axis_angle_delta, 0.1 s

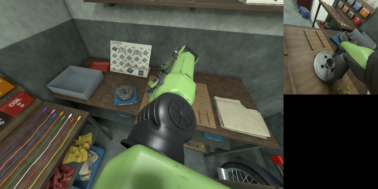R 209 -598 31, 0 0 -100, 69 73 0, 31, tips 16 15 108, 16 79 109, 6 43 74, -10 40 66. Base. Head -66 52. Camera 80 -69 676, 25 -56 -79, -91 -41 0

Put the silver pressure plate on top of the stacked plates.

position: 0.1 0.0 -0.4; rotation: 0.90 0.21 0.39 0.1; thumb: 0.0 0.0 0.0; index: 0.0 0.0 0.0; middle: 0.0 0.0 0.0; ring: 0.0 0.0 0.0
base: 0.0 0.0 0.0
